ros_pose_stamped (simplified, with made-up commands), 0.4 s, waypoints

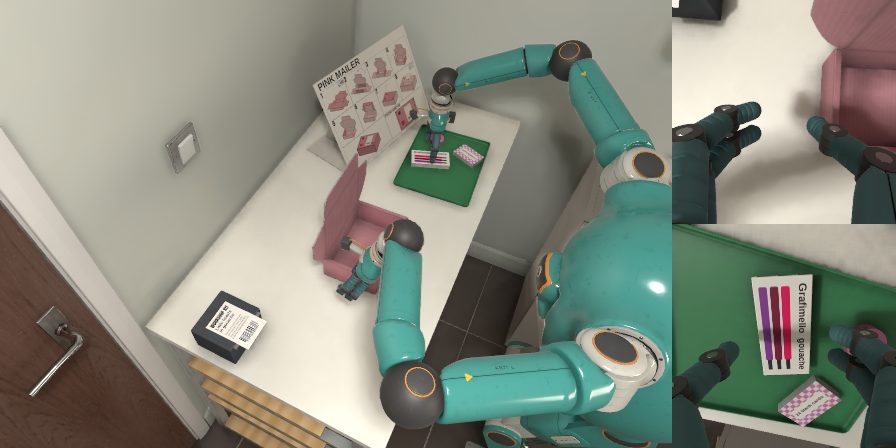R 548 -424 865, 0 0 -100, 36 -93 0, 78, tips 0 -48 145, 12 47 147, -12 47 147. L 547 158 942, 43 2 -90, 2 -100 -1, 39, tips 0 29 145, 12 -28 147, -12 -28 147. Base. Camera 321 694 1880, 28 -56 -78, -90 -45 0
right_pose: {position: {x: 0.5477, y: -0.4239, z: 0.8650}, orientation: {x: -0.984, y: -0.181, z: 0.002, w: 0.002}}
right_gripper: {position: 0.0781}
right_thumb: {thumb_x: 0.0000, thumb_y: -0.0483, thumb_z: 0.1453}
right_index: {index_x: 0.0115, index_y: 0.0469, index_z: 0.1467}
right_middle: {middle_x: -0.0115, middle_y: 0.0470, middle_z: 0.1467}
left_pose: {position: {x: 0.5469, y: 0.1578, z: 0.9423}, orientation: {x: -0.976, y: -0.009, z: -0.219, w: 0.008}}
left_gripper: {position: 0.0394}
left_thumb: {thumb_x: 0.0000, thumb_y: 0.0288, thumb_z: 0.1453}
left_index: {index_x: 0.0115, index_y: -0.0276, index_z: 0.1467}
left_middle: {middle_x: -0.0115, middle_y: -0.0279, middle_z: 0.1468}
base: {forward: 0.0000, left: 0.0000, turn_left: 0.000}

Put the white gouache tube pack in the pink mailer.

right_pose: {position: {x: 0.5455, y: -0.4264, z: 0.8175}, orientation: {x: -0.985, y: -0.174, z: 0.001, w: 0.002}}
right_gripper: {position: 0.0783}
right_thumb: {thumb_x: 0.0000, thumb_y: -0.0485, thumb_z: 0.1453}
right_index: {index_x: 0.0115, index_y: 0.0470, index_z: 0.1467}
right_middle: {middle_x: -0.0115, middle_y: 0.0472, middle_z: 0.1467}
left_pose: {position: {x: 0.5471, y: 0.1577, z: 0.9420}, orientation: {x: -0.976, y: -0.009, z: -0.218, w: 0.009}}
left_thumb: {thumb_x: 0.0000, thumb_y: 0.0284, thumb_z: 0.1452}
left_index: {index_x: 0.0115, index_y: -0.0283, index_z: 0.1466}
left_middle: {middle_x: -0.0115, middle_y: -0.0280, middle_z: 0.1467}
